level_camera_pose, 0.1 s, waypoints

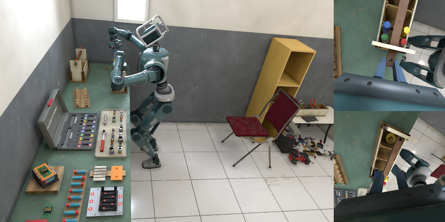R -347 870 2120, 22 96 -15, 73 -6 68, 31. L -288 953 1886, -5 97 25, 98 0 18, 19. Base. Camera 1143, 6 56 83, 99 -11 0
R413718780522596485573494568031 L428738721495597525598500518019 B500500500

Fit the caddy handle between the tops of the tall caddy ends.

L427738725495597525598500518000
